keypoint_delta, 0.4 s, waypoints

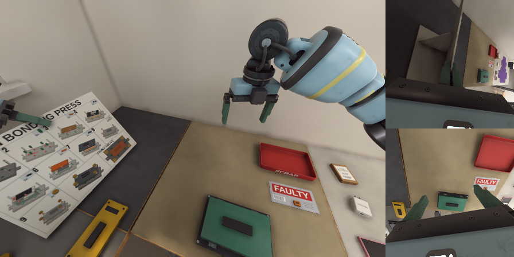R 158 257 338, 0 100 0, 100 0 5, 110. L -488 287 354, 59 72 37, 81 -50 -32, 3. Base. Head -3 41. Camera 537, 0 66 75, 100 0 0

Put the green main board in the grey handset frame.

R500499500501500501501501501 L544469530497502502505498499 B500500500
